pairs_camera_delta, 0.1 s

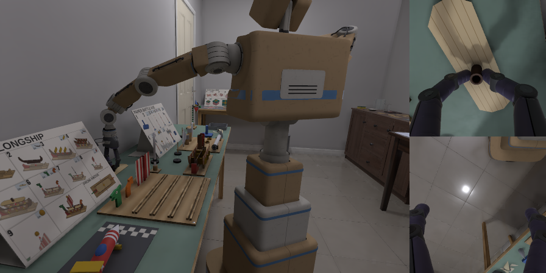R 545 -217 1313, -2 97 25, -95 7 -32, 126, tips 0 -74 146, 0 74 147. L -435 140 1040, -2 97 25, -85 -14 51, 11, tips 0 12 146, 0 -16 146. Base. Camera 423, 2 -97 -25

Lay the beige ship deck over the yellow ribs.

R: position x=+0 y=+0 z=+0 rotation rx=+0.0 ry=+0.0 rz=+0.1 index index_x=+0 index_y=+0 index_z=+0 | L: position x=+0 y=-7 z=-2 grip=-11 thumb thumb_x=+0 thumb_y=-7 thumb_z=-3 index index_x=+0 index_y=+11 index_z=-4 | base forward=+0 left=+0 turn_left=+0.0
